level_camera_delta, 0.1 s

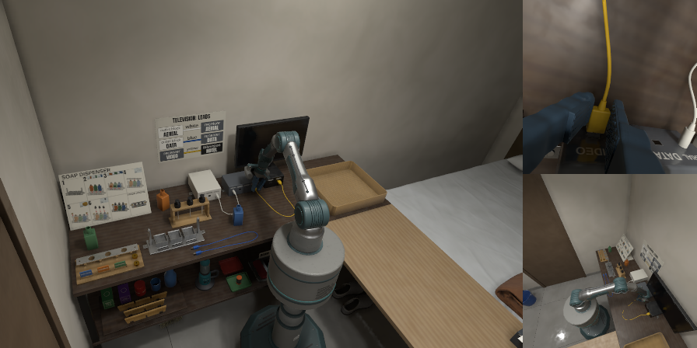R 95 1407 1764, -20 97 -11, -88 -23 -42, 20. Base. Camera 1454, 6 59 81, 99 -10 0

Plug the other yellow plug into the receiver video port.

R498501504500500500491
